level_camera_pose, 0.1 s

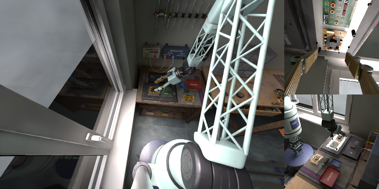R 150 767 599, -64 77 7, -10 0 -100, 92. Camera 882, 0 84 54, 100 0 0
R538692400436577507490500400092

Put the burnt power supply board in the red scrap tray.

R537696400436577506490500400092
